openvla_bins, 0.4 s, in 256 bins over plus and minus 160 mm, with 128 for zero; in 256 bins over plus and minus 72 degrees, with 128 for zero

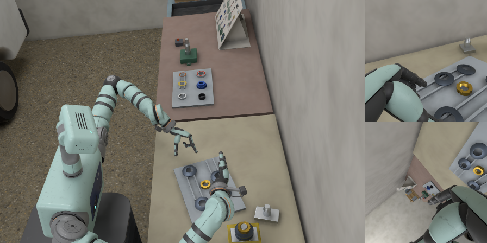R 134 118 1425, -5 -97 23, 18 21 96, 61, tips 13 -10 103, 13 89 104, 5 37 62. L 16 128 1776, 17 98 11, -99 17 -1, 51, tips 13 5 104, 13 -80 107, 5 -37 62. Base. Camera 1383, -12 -74 -66

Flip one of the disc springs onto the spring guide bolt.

128 128 128 128 128 128 192 128 128 128 128 128 128 128 128 128 129 131 131 128 128 128 113 128 119 129 128 137 130 128 128 126 128 128 128
